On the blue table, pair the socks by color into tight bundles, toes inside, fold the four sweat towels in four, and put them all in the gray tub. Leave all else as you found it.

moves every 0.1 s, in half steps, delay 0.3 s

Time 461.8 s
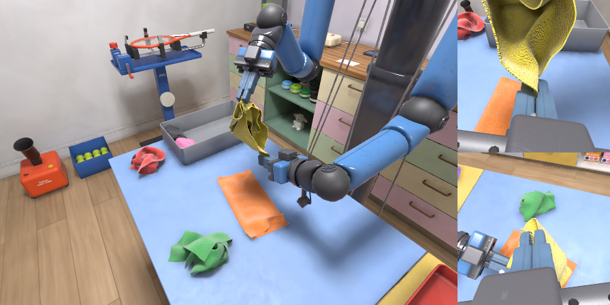C538 R508572393464564432412500547004e571584480 L524614386443536574582520553005e621583386

R500496500 L513460466479486516500
R500496500499498501500 L511460466478488515500
R500496500 L508458466475490512500
R499494499499500501500 L508456466472490512500
R499492499499502501500 L506452465470490510500
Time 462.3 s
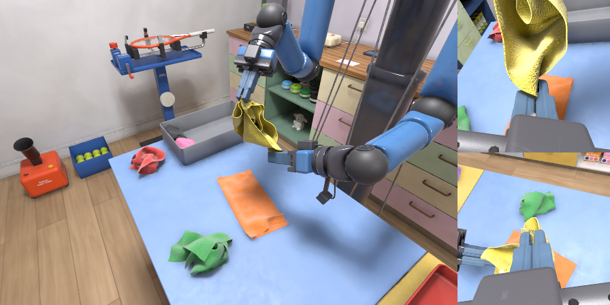C538 R508572393464564432412500547004e570584480 L527604377429540559571542557005e631584392

R499492499499502501500 L506452465472490509500
R499492499497502503500 L505450466470492510500
R499492499496502501500 L502450469470492510500
R499490499496502501500 L501452473472490509500
R496490499 L498452476472490509500
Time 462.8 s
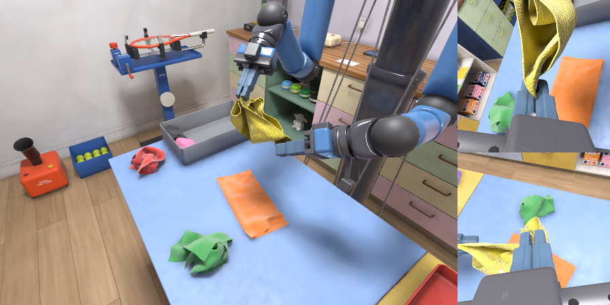C538 R507570392462562431413500548004e570584480 L529590366420546538560565546005e634584394

R496490499497502503500 L497452480470494508500
R496490499 L494452483470496505500
R493488496496502501500 L493452485472496503500
R491484495496504501500 L494452486472496503500
R491486495497504503500 L493452487470496502500
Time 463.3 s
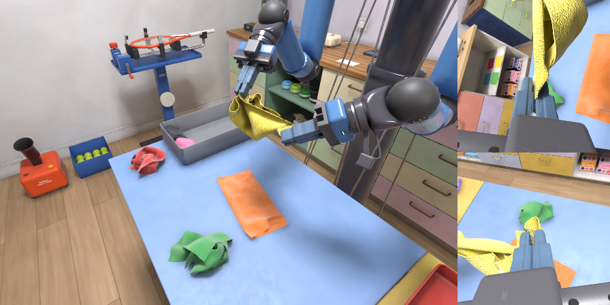C538 R507568392460559430413500550004e570584479 L528578361415549520553579532005e634584394

R491486495497502503500 L491456489473496502500
R493488496497502503500 L494462489476498502500
R494490497 L497472492482498502500
L499484496
R499498501500500500500 L500494500497500500500
